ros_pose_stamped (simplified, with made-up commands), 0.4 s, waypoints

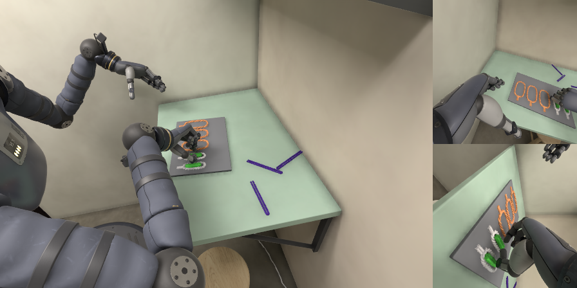R 496 -41 22, 55 -30 -78, 47 88 -1, 7, tips 18 29 106, 18 59 108, 6 43 71, -10 40 63, -21 39 57. L 457 231 143, 3 -69 -72, -99 -14 9, 96, tips 15 12 123, 21 -106 124, 4 -106 125, -13 -107 122, -28 -104 102. Base. Camera 324 -533 491, 34 69 -65, 86 -51 -10
right_pose: {position: {x: 0.4964, y: -0.0410, z: 0.0222}, orientation: {x: 0.228, y: 0.915, z: -0.083, w: 0.323}}
right_gripper: {position: 0.0067}
right_thumb: {thumb_x: 0.0178, thumb_y: 0.0293, thumb_z: 0.1063}
right_index: {index_x: 0.0181, index_y: 0.0589, index_z: 0.1083}
right_middle: {middle_x: 0.0062, middle_y: 0.0432, middle_z: 0.0710}
right_ring: {ring_x: -0.0100, ring_y: 0.0402, ring_z: 0.0631}
right_little: {little_x: -0.0214, little_y: 0.0389, little_z: 0.0567}
left_pose: {position: {x: 0.4567, y: 0.2313, z: 0.1425}, orientation: {x: 0.712, y: -0.594, z: 0.254, w: 0.276}}
left_gripper: {position: 0.0960}
left_thumb: {thumb_x: 0.0150, thumb_y: 0.0120, thumb_z: 0.1231}
left_index: {index_x: 0.0211, index_y: -0.1056, index_z: 0.1242}
left_middle: {middle_x: 0.0040, middle_y: -0.1062, middle_z: 0.1253}
left_ring: {ring_x: -0.0126, ring_y: -0.1069, ring_z: 0.1215}
left_little: {little_x: -0.0282, little_y: -0.1044, little_z: 0.1022}
base: {forward: 0.0000, left: 0.0000, turn_left: 0.000}

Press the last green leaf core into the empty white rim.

right_pose: {position: {x: 0.4961, y: -0.0404, z: 0.0202}, orientation: {x: 0.228, y: 0.915, z: -0.083, w: 0.323}}
right_gripper: {position: 0.0026}
right_thumb: {thumb_x: 0.0174, thumb_y: 0.0309, thumb_z: 0.1057}
right_index: {index_x: 0.0194, index_y: 0.0523, index_z: 0.1078}
right_middle: {middle_x: 0.0057, middle_y: 0.0438, middle_z: 0.0748}
right_ring: {ring_x: -0.0102, ring_y: 0.0402, ring_z: 0.0665}
right_little: {little_x: -0.0209, little_y: 0.0387, little_z: 0.0594}
left_pose: {position: {x: 0.4567, y: 0.2313, z: 0.1426}, orientation: {x: 0.710, y: -0.596, z: 0.254, w: 0.277}}
base: {forward: 0.0001, left: 0.0000, turn_left: 0.000}
